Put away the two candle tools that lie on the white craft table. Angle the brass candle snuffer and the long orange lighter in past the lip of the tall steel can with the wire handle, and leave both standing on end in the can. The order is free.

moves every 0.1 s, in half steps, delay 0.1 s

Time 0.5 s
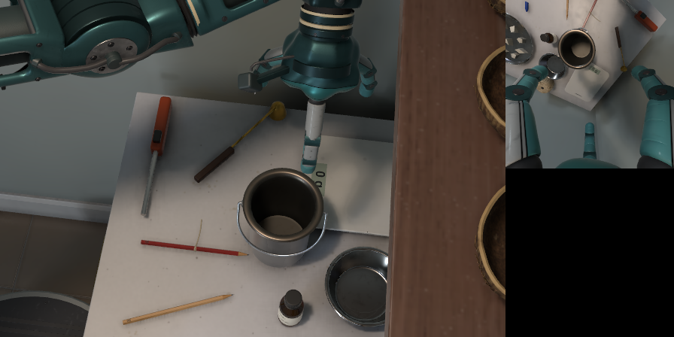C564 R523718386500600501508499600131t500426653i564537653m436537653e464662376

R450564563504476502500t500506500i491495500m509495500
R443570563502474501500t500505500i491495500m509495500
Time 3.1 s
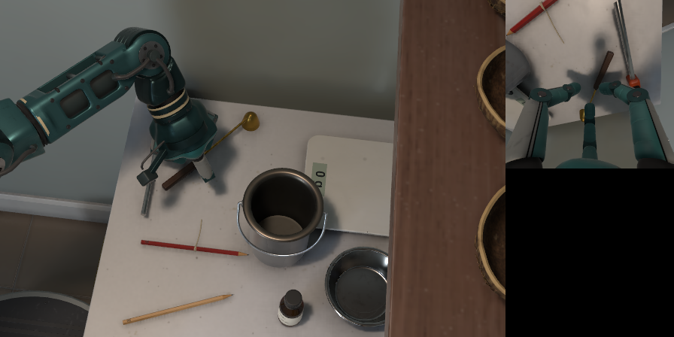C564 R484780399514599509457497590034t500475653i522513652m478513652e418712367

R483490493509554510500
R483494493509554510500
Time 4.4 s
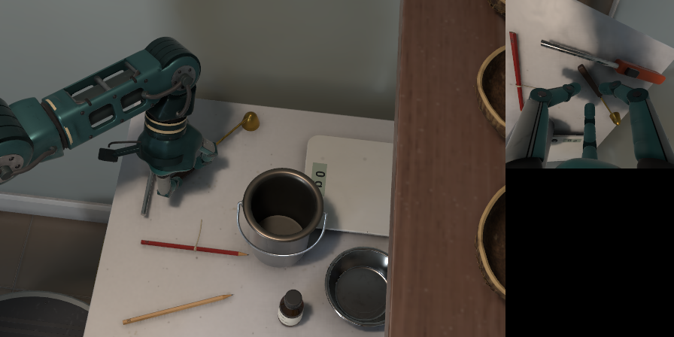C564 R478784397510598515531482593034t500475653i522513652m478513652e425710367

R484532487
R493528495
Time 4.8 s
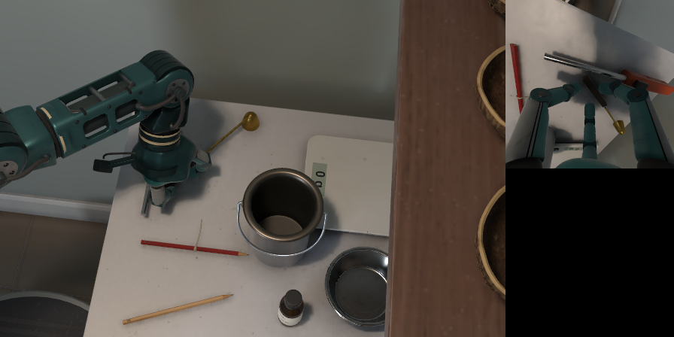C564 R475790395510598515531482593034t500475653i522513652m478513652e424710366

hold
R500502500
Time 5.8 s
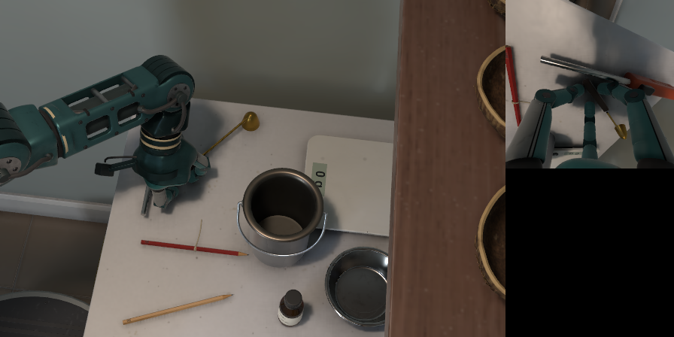C564 R476792395510598515531482593026t500481652i520511653m481511653e424710367

R499508502t500505500i495497499m505497499
R501510503t500504500i495497499m505497499
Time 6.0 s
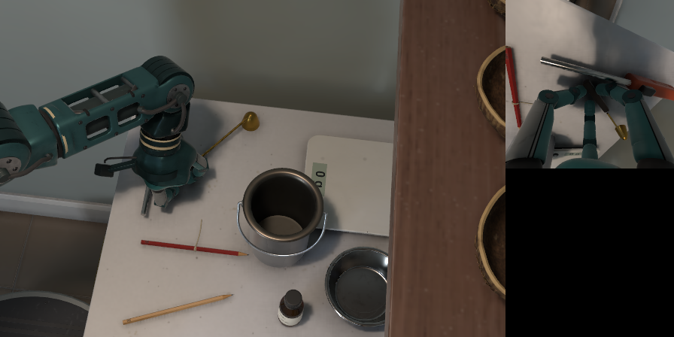C564 R475792394510598515531483593019t500486652i517510653m484510653e424710367

R501510503t500501501i499500500m505497500
R501510503t500497501i499500499
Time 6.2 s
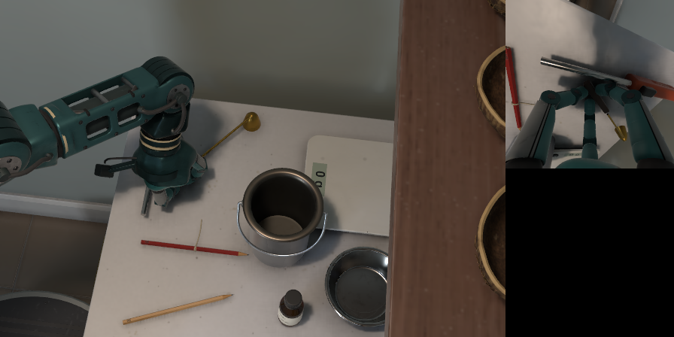C564 R475792394510598515531483593014t500489651i517510653m487508652e425709367

Rm504498500
Rm505497500
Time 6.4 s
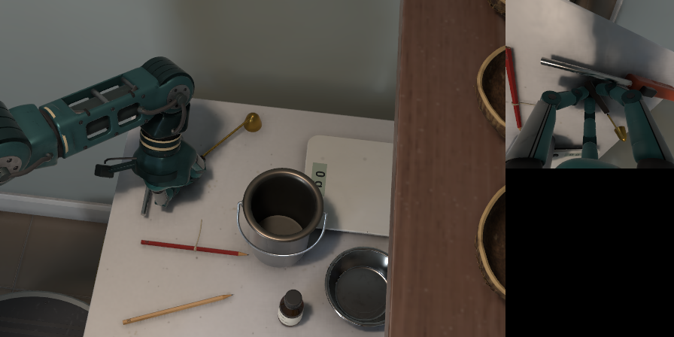C564 R475792394510598515531483593013t500489651i518510653m489507653e425709367

Rm505497500
Ri499499500m505497500
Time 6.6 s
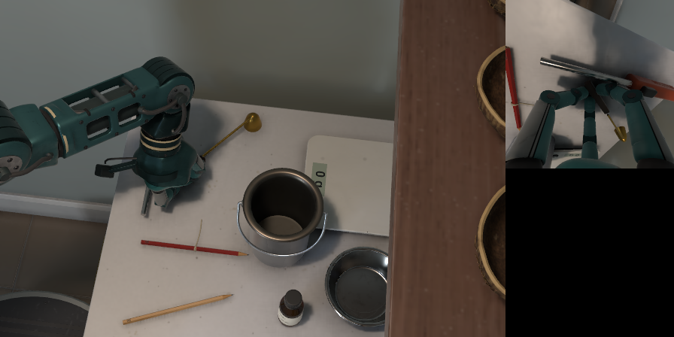C564 R475792394510598515531483593012t500488651i518510653m490506654e425709367

Ri498499499m503498498
Rt500506497i486492493m514492491
R499498502t500515492i475486484m524486481
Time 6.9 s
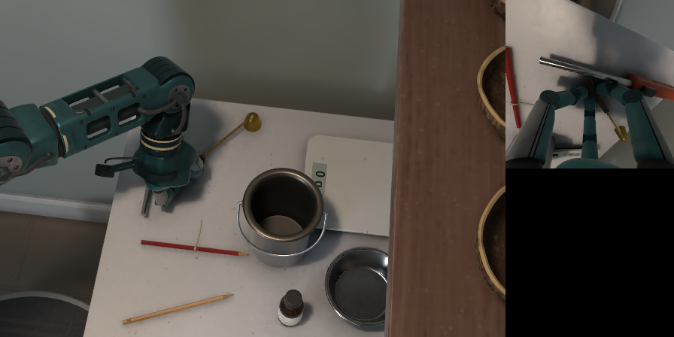C564 R476792395510598515531482593012t500488651i518511653m491505654e425709367

R499484502t500520487i468481477m530483474
R499466502t500517489
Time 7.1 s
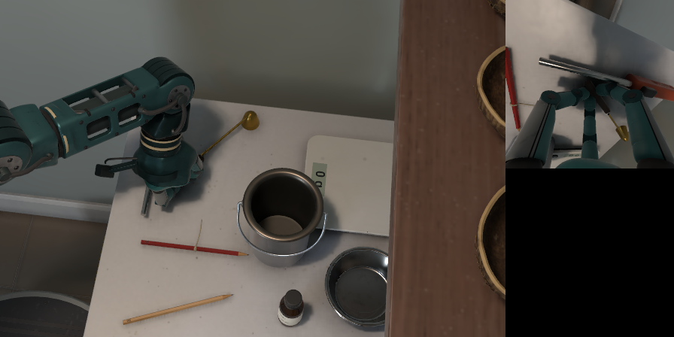C564 R475792395510598515531482593006t500492649i517510652m495503651e424710367

R500456500i469482478
R500454500m527484476
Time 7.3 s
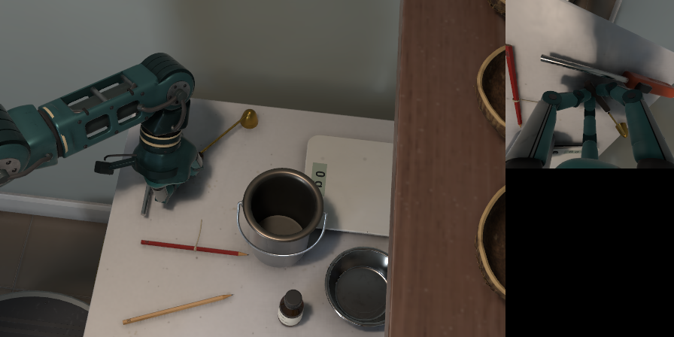C564 R475788395510598515531482593005t500494648i517510652m495503651e423711366

R500460500
R500478500
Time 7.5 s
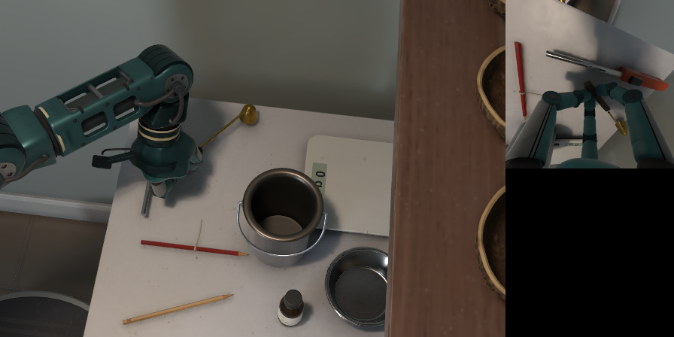C564 R475784395510598515531482593005t500494648i517510652m495503651e422711365

R500492500
hold
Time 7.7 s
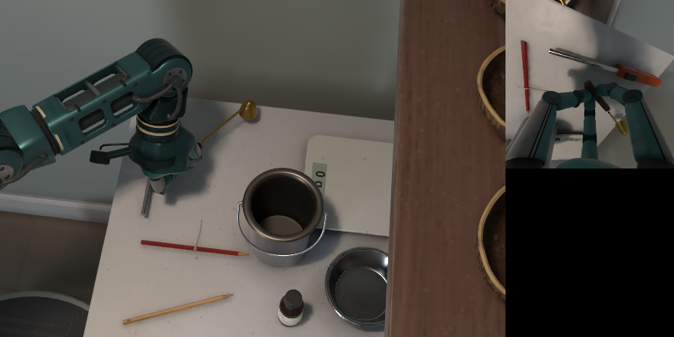C564 R475782395510598515531482593005t500494648i517510652m495503651e422711365

hold
R511492509509512499500
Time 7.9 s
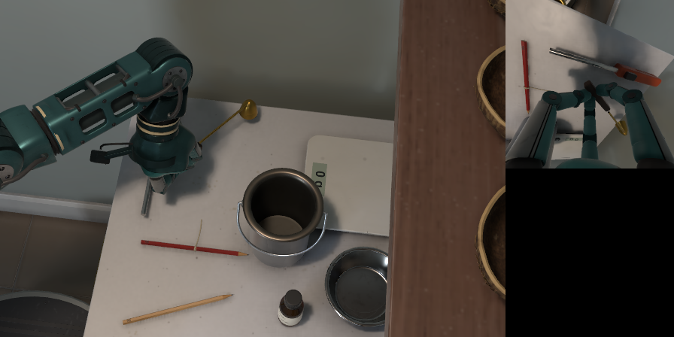C564 R475782395510598515531482593005t500494648i517510652m495503651e422712365

R526482522520524500500
R541472530529536497500
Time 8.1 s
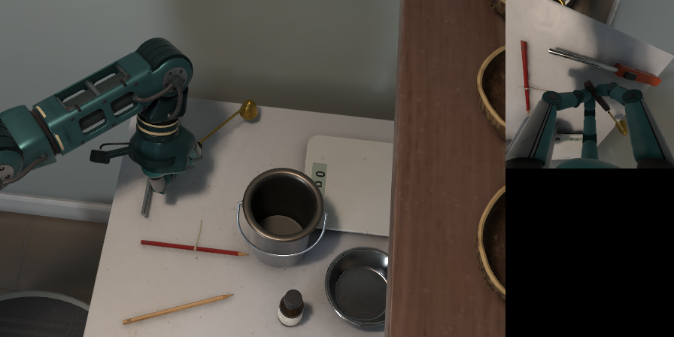C564 R477781396511598519536479591005t500494648i517510652m495503651e423711365

R550466532536544498500
R559458531538550498500
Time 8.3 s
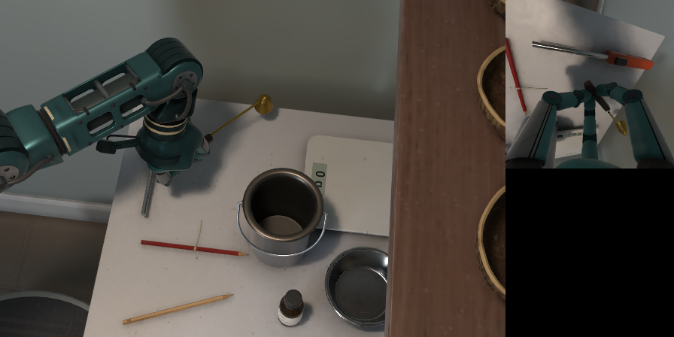C564 R481778400515595527547469582005t500494648i517510652m495503651e426710364

R562452528537550500500
R562448522537552500500
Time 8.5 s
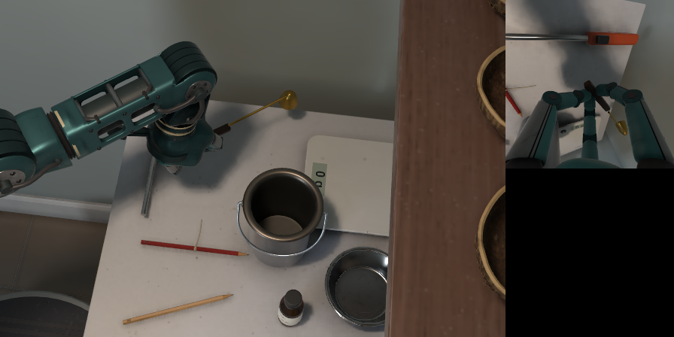C564 R488773403521591536561459568005t500494648i517510652m495503651e429709363

R565446516538552503500
R566444508537554505500
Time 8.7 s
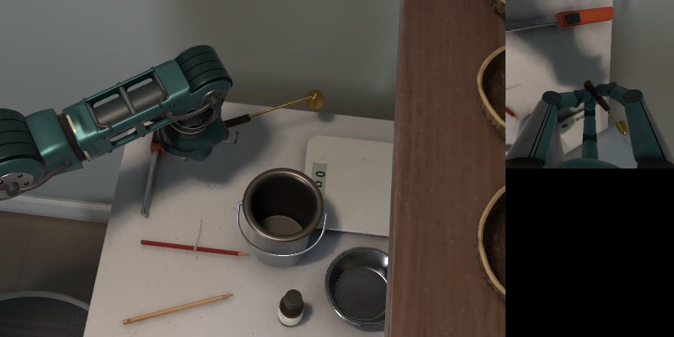C564 R494768405528586543572451549005t500494648i517510652m495503651e432708361

R568440504534554506500
R564438497534552508500
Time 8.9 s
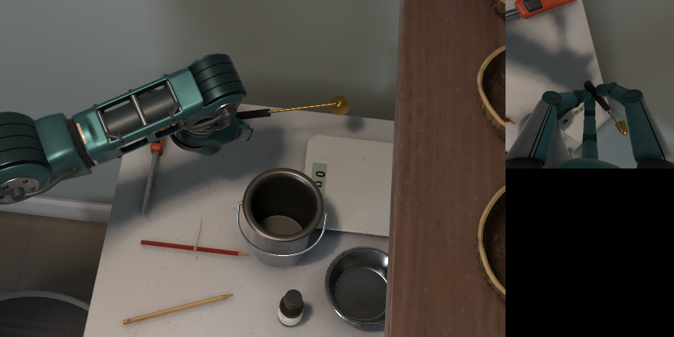C564 R502762406535580548581448528005t500494648i517510652m495503651e434706359

R564438492535552510500
R562438487536552513500
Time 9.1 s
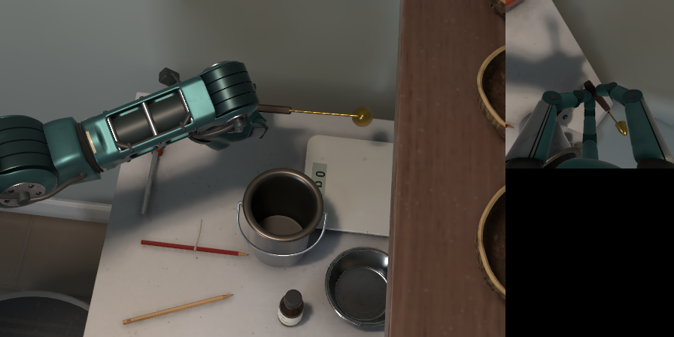C564 R508755406542576550585448506005t500494648i517510652m495503651e437705357

R557438483535552515500
R555436477534550517500
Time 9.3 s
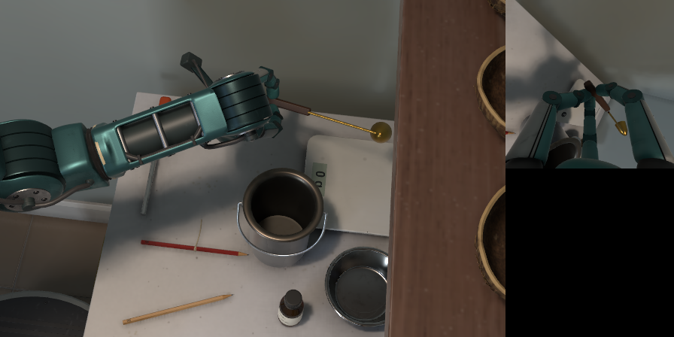C564 R515749405548572550587453484005t500494648i517510652m495503651e440704355

R553438472533550520500
R550438469534548523500
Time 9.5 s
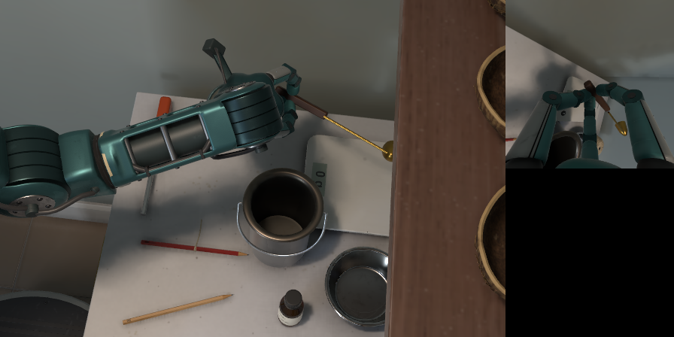C564 R521742402552569550585462463005t500494648i517510652m495503651e442702353

R546440467535548525500
R540442467535546525500
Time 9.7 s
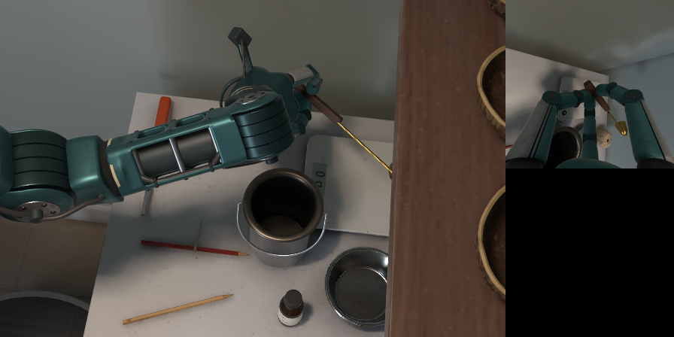C564 R526736399555568549580475445005t500494648i517510652m495503651e444701350

R536444465536544528500
R530448465536542533500
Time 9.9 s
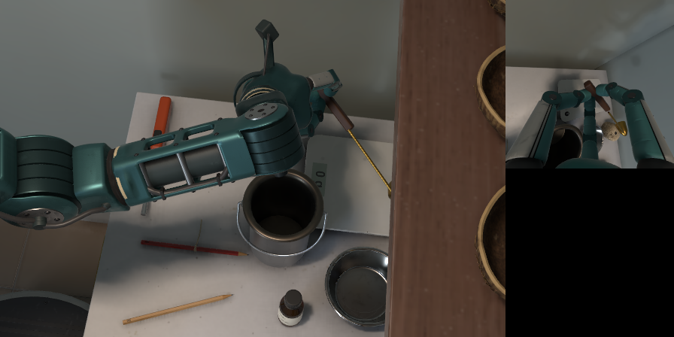C564 R530730395556567548571490430005t500494648i517510652m495503651e446700348

R528450464535540534500
R523452466535538536500
